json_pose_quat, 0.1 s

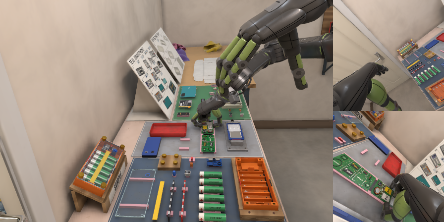R 503 -254 846, 1 -8 -100, 100 0 1, 25, tips 16 20 106, 16 75 107, 6 44 66, -10 41 59, -21 40 54. L 419 274 1214, 0 0 -100, -100 0 0, 96, tips 15 12 123, 21 -106 124, 4 -106 125, -13 -107 122, -28 -104 102. Base. Camera 507 700 1368, 14 -90 -42, -99 -12 -7
{"right": {"position": [0.503, -0.254, 0.846], "rotation": [0.032, 0.708, 0.705, -0.024], "gripper": 0.025, "thumb": [0.016, 0.020, 0.106], "index": [0.016, 0.075, 0.107], "middle": [0.006, 0.044, 0.066], "ring": [-0.010, 0.041, 0.059], "little": [-0.021, 0.040, 0.054]}, "left": {"position": [0.419, 0.274, 1.214], "rotation": [0.001, 0.707, -0.707, 0.000], "gripper": 0.096, "thumb": [0.015, 0.012, 0.123], "index": [0.021, -0.106, 0.124], "middle": [0.004, -0.106, 0.125], "ring": [-0.013, -0.107, 0.122], "little": [-0.028, -0.104, 0.102]}, "base": [0.000, 0.000, 0.000]}

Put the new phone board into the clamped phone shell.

{"right": {"position": [0.502, -0.255, 0.844], "rotation": [0.031, 0.708, 0.705, -0.025], "gripper": 0.022, "thumb": [0.016, 0.021, 0.106], "index": [0.016, 0.072, 0.107], "middle": [0.006, 0.045, 0.066], "little": [-0.021, 0.040, 0.055]}, "left": {"rotation": [0.002, 0.707, -0.707, 0.000]}}
